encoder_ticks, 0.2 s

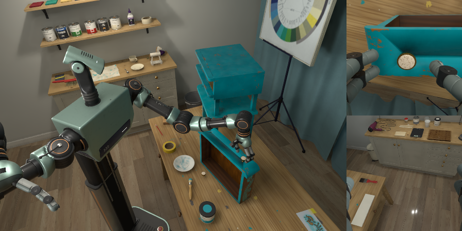R joints 64 101 120 -98 101 -46, 365 -518 861, 77 -39 -50, -47 -88 -4, 126, tips 0 -75 146, 12 74 147, -12 74 147. L joints 53 8 58 5 -107 -39, 664 313 363, 7 1 -100, -82 57 -5, 64, tips 0 41 145, 12 -40 146, -12 -40 147. Torso joints 928. Camera 809 -561 1324, -41 67 -62, 88 47 -9
2773,3194,3409,934,3200,1521,126,0,-75,146,12,74,147,-12,74,147,2650,2143,2713,2109,827,1599,64,0,41,145,12,-40,146,-12,-40,147,928

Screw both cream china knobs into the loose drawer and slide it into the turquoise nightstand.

2773,3194,3409,934,3200,1521,126,0,-75,146,12,74,147,-12,74,147,2574,2133,2852,2107,824,1704,65,0,41,145,12,-41,146,-12,-41,147,928
